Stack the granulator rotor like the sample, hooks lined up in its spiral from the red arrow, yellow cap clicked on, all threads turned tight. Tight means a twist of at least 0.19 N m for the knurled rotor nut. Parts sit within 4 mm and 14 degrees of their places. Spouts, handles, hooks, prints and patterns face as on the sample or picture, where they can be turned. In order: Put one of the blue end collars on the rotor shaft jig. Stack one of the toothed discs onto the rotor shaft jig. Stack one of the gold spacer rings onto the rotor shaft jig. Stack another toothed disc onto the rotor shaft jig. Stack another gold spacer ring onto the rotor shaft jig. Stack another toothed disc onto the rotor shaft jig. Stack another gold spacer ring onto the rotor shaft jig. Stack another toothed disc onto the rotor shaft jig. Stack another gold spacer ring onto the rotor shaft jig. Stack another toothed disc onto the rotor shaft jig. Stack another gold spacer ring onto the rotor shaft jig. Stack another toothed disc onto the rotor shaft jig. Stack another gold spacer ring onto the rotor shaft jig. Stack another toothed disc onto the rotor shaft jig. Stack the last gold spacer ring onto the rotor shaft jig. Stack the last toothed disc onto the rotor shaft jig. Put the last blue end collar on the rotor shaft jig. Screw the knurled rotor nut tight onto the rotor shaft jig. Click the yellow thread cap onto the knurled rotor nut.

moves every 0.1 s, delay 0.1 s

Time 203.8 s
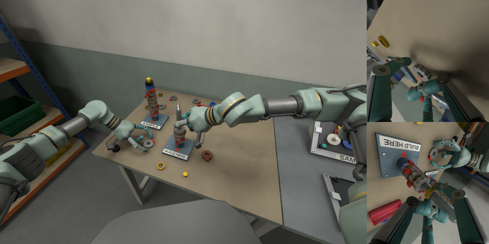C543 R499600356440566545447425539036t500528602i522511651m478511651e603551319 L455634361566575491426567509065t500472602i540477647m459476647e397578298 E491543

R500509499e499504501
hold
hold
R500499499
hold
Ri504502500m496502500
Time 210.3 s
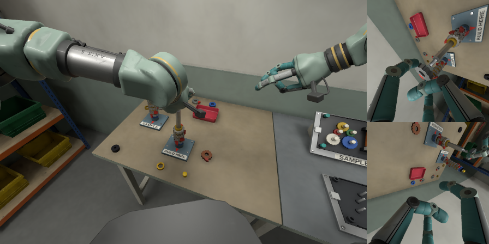C543 R565557357443570542443429542050t500528602i531517647m469518647e636540278 L494569355508569572492572431046t500472602i529487650m470486650e421514306 E491543

hold
L500501497499499499500
L500504496498498499500
L500510495497498499500
L500515496
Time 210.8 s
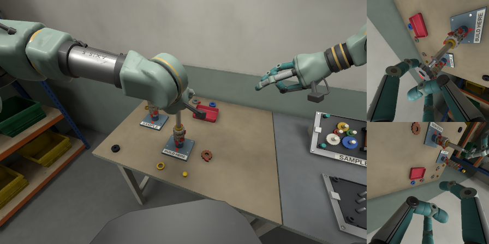C543 R565557357443570542443429542050t500528602i531517647m469518647e636540278 L495571354507571571494571430046t500472602i529487650m470486650e422514307 E491543

L500521497
L500524498
L499527499
L499530499
L499536498
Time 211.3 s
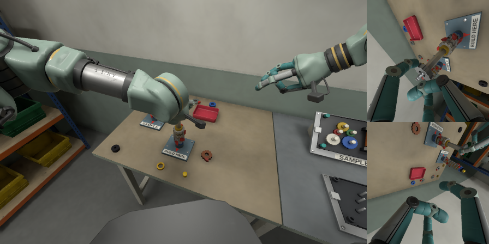C543 R565557357443570542443429542050t500528602i531517647m469518647e636540278 L495582354507571570494570429046t500472602i528487650m470486651e423521310 E491543

L499542498
L499540498
L499534498
L500523498
L500515498
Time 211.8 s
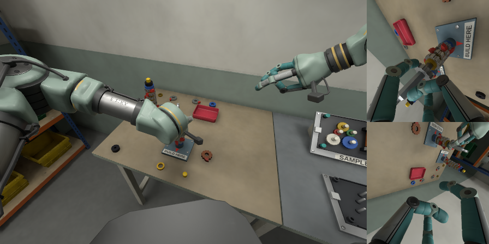C543 R565557357443570542443429542050t500528602i531517647m469518647e636540277 L495599354507571570494570429046t500472602i528487650m470486651e424534313 E491543

hold
L499502498
hold
hold
hold
